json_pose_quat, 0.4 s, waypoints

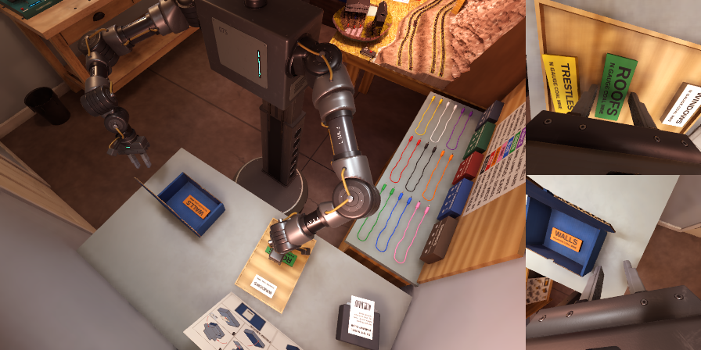R 546 -202 181, 17 26 -95, 60 -79 -11, 36. L 452 420 26, 0 0 -100, 99 16 0, 56. Base. Camera 663 536 1088, -36 -32 -88, -63 78 -3
{"right": {"position": [0.546, -0.202, 0.181], "rotation": [0.097, -0.939, -0.308, -0.120], "gripper": 0.036}, "left": {"position": [0.452, 0.420, 0.026], "rotation": [0.000, 0.647, 0.763, -0.001], "gripper": 0.056}, "base": [0.000, 0.000, 0.000]}

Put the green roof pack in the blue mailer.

{"right": {"position": [0.546, -0.203, 0.181]}, "left": {"position": [0.451, 0.420, 0.025], "rotation": [-0.001, 0.647, 0.763, 0.001], "gripper": 0.038}}
